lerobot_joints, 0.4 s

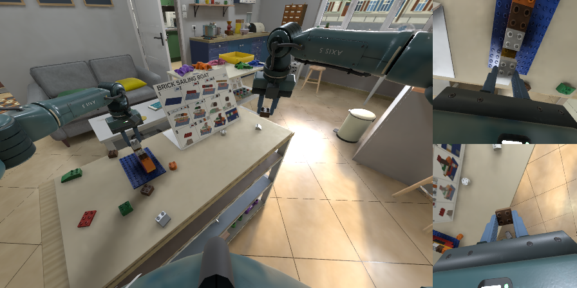R joints 111 27 -105 72 -80 84 -123, 594 -167 251, 21 -4 -98, -24 -97 -1, 30. L joints 89 34 -97 47 -86 84 -127, 614 341 98, 0 0 -100, -65 76 0, 30. Torso joints 347. Base. Head 0 40. Camera 114 0 505, 76 0 -64, 0 -100 0
{"right_j1.pos": 111.4, "right_j2.pos": 26.6, "right_j3.pos": -105.1, "right_j4.pos": 72.0, "right_j5.pos": -80.3, "right_j6.pos": 83.7, "right_j7.pos": -122.5, "right_grip.pos": 27, "left_j1.pos": 89.0, "left_j2.pos": 33.9, "left_j3.pos": -96.6, "left_j4.pos": 46.5, "left_j5.pos": -85.9, "left_j6.pos": 84.2, "left_j7.pos": -127.3, "left_grip.pos": 27, "t1.pos": 347.1, "forward.pos": 0.0, "left.pos": 0.0, "turn_left.pos": 0.0, "pan.pos": 0.0, "tilt.pos": 40.1}

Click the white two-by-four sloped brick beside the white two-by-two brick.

{"right_j1.pos": 111.4, "right_j2.pos": 26.6, "right_j3.pos": -105.1, "right_j4.pos": 72.0, "right_j5.pos": -80.3, "right_j6.pos": 83.7, "right_j7.pos": -122.5, "right_grip.pos": 0, "left_j1.pos": 88.6, "left_j2.pos": 36.3, "left_j3.pos": -96.9, "left_j4.pos": 52.7, "left_j5.pos": -86.4, "left_j6.pos": 83.2, "left_j7.pos": -123.5, "left_grip.pos": 0, "t1.pos": 347.1, "forward.pos": 0.1, "left.pos": -0.1, "turn_left.pos": 0.0, "pan.pos": -0.1, "tilt.pos": 40.2}
